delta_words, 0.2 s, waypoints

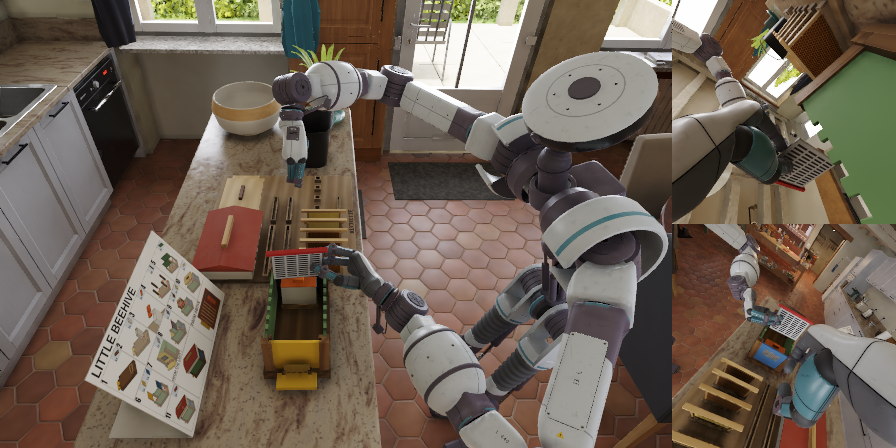R -94 729 1014, 0 100 1, -3 1 -100, 9, tips 24 37 133, 26 79 135, 9 54 93. L -34 805 761, -97 -25 -1, -1 10 -100, 0, tips 22 -45 153, 30 -63 153, 6 -64 155. Base. Camera 1986, 1 66 75, 100 -2 0

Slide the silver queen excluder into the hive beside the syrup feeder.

R right 0t500500500i500500500m500500500 L left 3 down 1 near 6 tipnear 2 open 1t499490497i499508496m500504498 B500500500
